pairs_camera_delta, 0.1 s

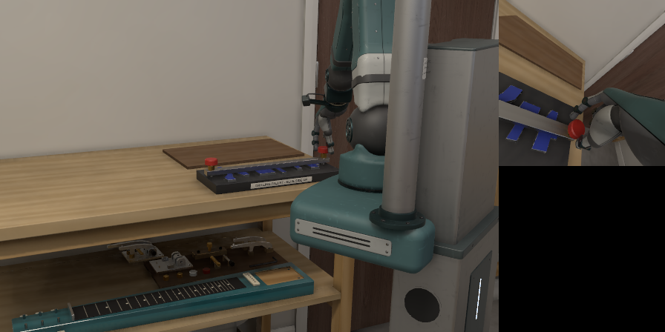R 199 -50 1661, -1 96 27, -6 -27 96, 8, tips -1 29 125, 33 60 125, 6 44 70. Base. Camera 454, 1 -97 -26

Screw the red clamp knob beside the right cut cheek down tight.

position x=+0 y=+0 z=+0 rotation rx=+0.0 ry=-0.1 rz=+0.1 grip=-8 thumb thumb_x=+7 thumb_y=+8 thumb_z=+0 index index_x=-6 index_y=-8 index_z=-2 middle middle_x=+0 middle_y=+0 middle_z=-1 | base forward=+0 left=+0 turn_left=+0.0
